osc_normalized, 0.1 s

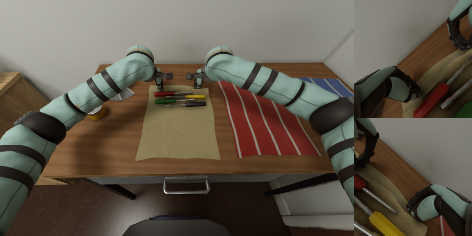R 655 -86 129, 0 13 -99, 100 0 0, 0, tips 12 42 100, 18 45 103, 4 46 102. L 654 68 132, 1 -12 -99, -100 0 -1, 0, tips 13 -35 105, 18 -45 106, 4 -45 105. Base. Head 0 39. Camera 211 0 525, 59 0 -81, 0 -100 0

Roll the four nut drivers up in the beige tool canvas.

[0.005, 0.000, 0.018, -0.001, -0.006, 0.000, 1.00, -0.019, -0.136, 0.068, 0.003, 0.095, 0.044, 0.000, 0.042, 0.019, 0.000, 0.002, 0.008, 0.000, 0.000, 0.000, 0.99, 0.000, -0.007, 0.000, 0.000, 0.000, 0.000, 0.000, 0.010, 0.000, 0.000, 0.000, 0.000, 0.000, 0.000]
